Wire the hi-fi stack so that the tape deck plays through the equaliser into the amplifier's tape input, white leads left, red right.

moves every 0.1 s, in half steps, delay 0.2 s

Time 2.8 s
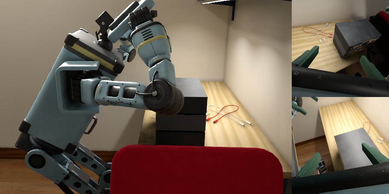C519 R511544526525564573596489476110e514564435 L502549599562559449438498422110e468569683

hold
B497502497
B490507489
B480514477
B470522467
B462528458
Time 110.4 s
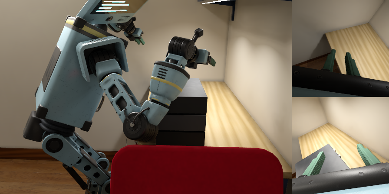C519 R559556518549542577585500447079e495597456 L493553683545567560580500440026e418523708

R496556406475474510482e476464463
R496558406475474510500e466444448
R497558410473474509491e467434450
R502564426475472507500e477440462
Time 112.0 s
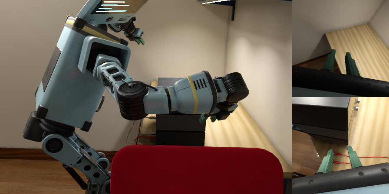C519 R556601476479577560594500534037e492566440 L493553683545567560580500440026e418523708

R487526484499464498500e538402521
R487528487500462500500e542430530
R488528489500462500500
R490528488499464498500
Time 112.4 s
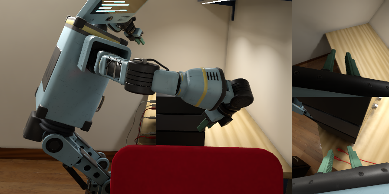C519 R553607473463578551581500559037e499547443 L493553683545567560580500440026e418523708

R489528486499464498500
R489526486500462500500
R489528486500462500500
R490530488499464498500
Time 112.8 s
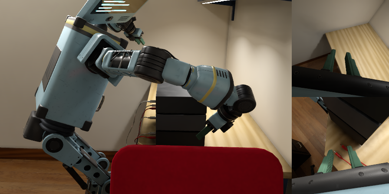C519 R550613470451578539561500579037e507541449 L493553683545567560580500440026e418523708

R491532489497470500500
R495538497498476501500
R498544504500484500500
R499544511499492498500
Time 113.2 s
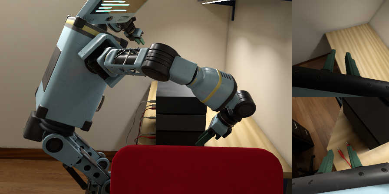C519 R548619467442578524538500593037e512540453 L493553683545567560580500440026e418523708

R500542513
R500532510502500499500
R501520504
R501508502
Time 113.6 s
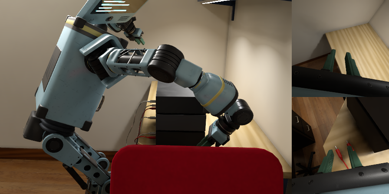C519 R547629469440578517528500596037e517543457 L493553683545567560580500440026e418523708

hold
hold
R499502496
R498506488
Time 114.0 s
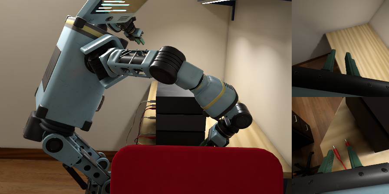C519 R547632470440578518528500596037e518544458 L493553683545567560580500440026e418523708

R499508486498500501500
R497508487
hold
hold
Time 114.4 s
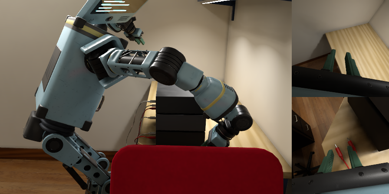C519 R547633467439578517528500596037e518545458 L493553683545567560580500440026e418523708

hold
R502502499
R502506499
R502510499
R500512500
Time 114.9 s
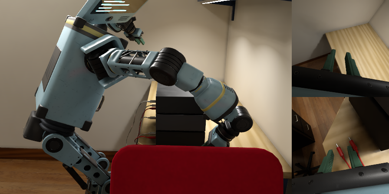C519 R547634467439578517528500596037e518545458 L493553683545567560580500440026e418523708

R500512500
R500512500
R499512498
R500510500
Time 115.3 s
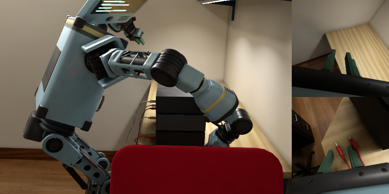C519 R547637467439578517528500596037e519546459 L493553683545567560580500440026e418523708

R500500500
hold
hold
hold
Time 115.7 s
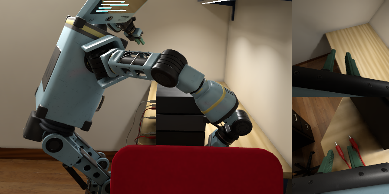C519 R547637467439578517528500596037e520547460 L492553683545567560580500440026e418523708

hold
hold
R500500500500500500463
hold
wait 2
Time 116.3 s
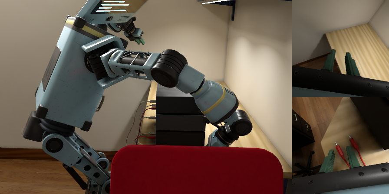C519 R547637466439578517528500596032e519547460 L493553683545567560580500440026e418523708

hold
hold
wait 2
R500492497
R499482496
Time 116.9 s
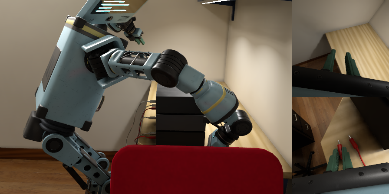C519 R547637467439578517528500596011e519547460 L493553683545567560580500440026e418523708

R498466491
R498452488500504500500
R497446493502510499500
R495450497500518500500
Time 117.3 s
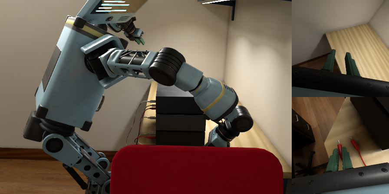C519 R547632465440578518528500596011e517545458 L493553683545567560580500440026e418523708

R495462504500526500500
R496474508500534500500
R496478511500538500500
R497478513500538500500
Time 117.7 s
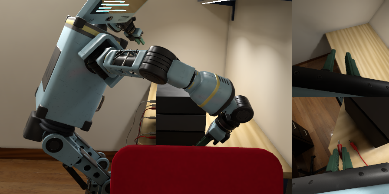C519 R546622465444579527543500590011e510542451 L493553683545567560580500440026e418523708

R500480513502536499500
R506482513502538499500
R513482513500538500500e454580475
R520482512501538502500e475550492
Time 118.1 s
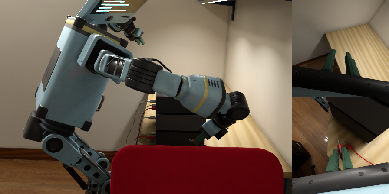C519 R546618467453579540564500577011e499549443 L493553683545567560580500440026e418523708

R523482510500538500500e479532494
R527482511500538500500e482532497
R526482510500538500500e485528497
R529480510500538500500
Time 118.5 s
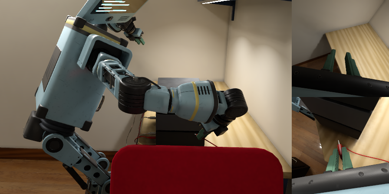C519 R550614470467579551583499555011e492562440 L493553683545567560580500440026e418523708

R525484508500536500500
R522486508500530500500
R515490506499520498500
R508494504499512498500
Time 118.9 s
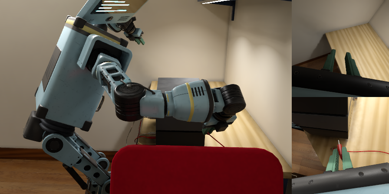C519 R556610472483579559596500527011e488568439 L493553683545567560580500440026e418523708

R504498502502506499500
hold
R500498500500500500500
hold
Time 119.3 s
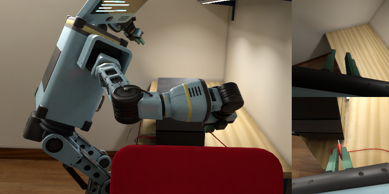C519 R558609473489579560598499519011e487570439 L493553683545567560580500440026e418523708

R500500500
hold
B499503497
B498507490
B497513483
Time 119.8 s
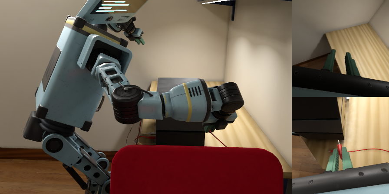C519 R558609473489579560598499519011e487570439 L493553683545567560580500440026e418523708

B495518477
B494523471
B493527466
B493530461
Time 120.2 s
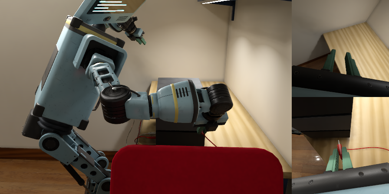C519 R548609470492579560599499514011e478570440 L495553683548567557576500435026e421523712

B492533458
B492535455
B492536453
R500500500 B492537452
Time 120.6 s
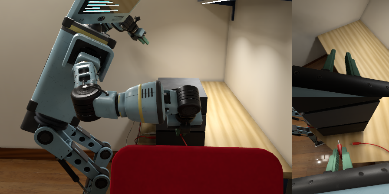C519 R528609466500579561600499502011e455570445 L501553684555567551568500427026e430523722

B491537453
B491536455
B492534457
B493531460
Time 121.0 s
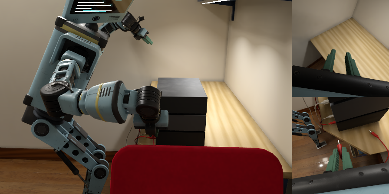C519 R503609465508579560599499487011e428570454 L507553685561567543557500418026e443523732

B494527464
B494523469
B495519475
B496514482
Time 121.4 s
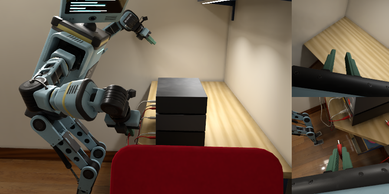C519 R483609467515579559597499476011e406570465 L513553685566567535547500412026e455523739

B497509488
hold
hold
hold
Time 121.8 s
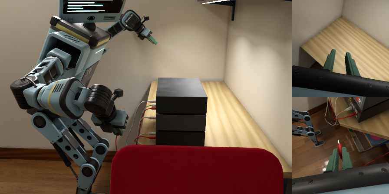C519 R474609468518579558596499471011e396570471 L515553684568567532542500409026e461523742

hold
hold
hold
hold
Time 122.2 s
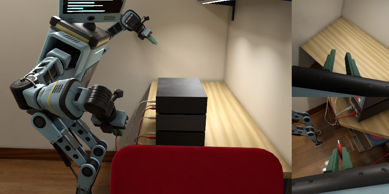C519 R475609468518579558596499471011e396570471 L515553684567567532542500409026e461523742

R501500503500504500500
R504498506500510500500
R507498514500518500500
R509498519502524501500
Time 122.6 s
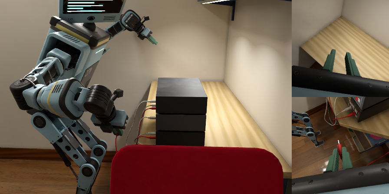C519 R475609468519579558595499470011e396570471 L515553684568567532542500409026e461523742

R510496522503530499500
R514494523503536499500
R515496526503538499500
R515496526503538499500
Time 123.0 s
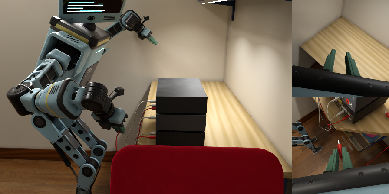C519 R477608473531579553587499451011e391576473 L515553684568567532542500409026e461523742

R513494525501538498500
R513494525501536498500
R514494523503536499500
R514496523503538499500
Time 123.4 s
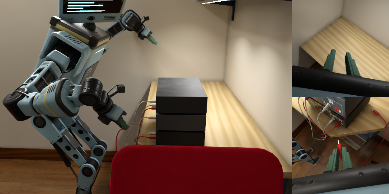C519 R480607478545578543570499428011e385583477 L515553684568567532542500409026e461523742

R513496525501538498500
R511494524501538498500
R510494526501538498500
R512496529502536501500
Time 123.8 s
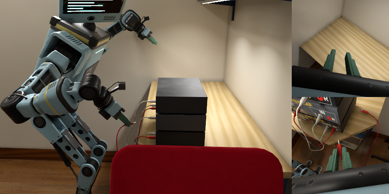C519 R483606483556577529547499412011e381587480 L515553684568567532542500409026e461523742

R512498538502536501500
R513498547500538500500
R510500552500536500500
R511502555500534500500
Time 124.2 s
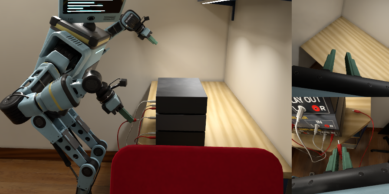C519 R486606491562577513521500402011e379588482 L515553684568567532542500409026e461523742

R517510546502528501500
R523520534502520501500
R525528517502512501500
R524528506500506500500
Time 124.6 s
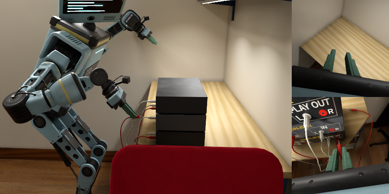C519 R488606500563577499499500400011e383586479 L515553684568567532542500409026e461523742

R517522501
R511514500
R506506501
R503502499
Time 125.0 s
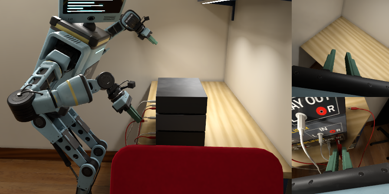C519 R493612503563578496494500400011e388584477 L515553684568567532542500409026e461523742

hold
hold
R503500503
R510502507e513482490
R519502511
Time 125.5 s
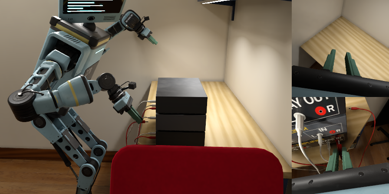C519 R494613503563577496494500400011e389583477 L515553684568567532542500409026e461523742

R526502515500502500500
R527502514
R524502506
R521502502502500501500
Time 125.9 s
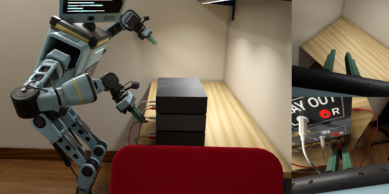C519 R498613505563578495493500400011e394578474 L515553684568567532542500409026e461523742

R517500501
R513498499
R509500499
hold
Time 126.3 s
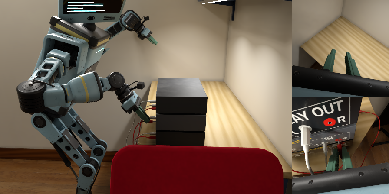C519 R502614506563578495492500400011e400573472 L515553684567567532542500409026e461523742

hold
hold
R509498499
R514498497e512492498
